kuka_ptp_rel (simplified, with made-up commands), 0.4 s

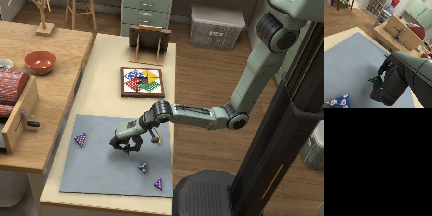R joints -19 1 109 -13 -75 20, 560 139 48, 0 0 -100, 100 -3 0, 13, tips 22 34 128, 23 78 131, 8 53 83, -13 49 73. Torso joints 671. Base. Camera 514 1056 1169, -6 -73 -68, -99 -4 13

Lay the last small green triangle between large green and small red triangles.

PTP_REL {A1 7.83, A2 -2.33, A3 3.65, A4 -4.46, A5 -3.12, A6 7.09}
GRIP(10.4)
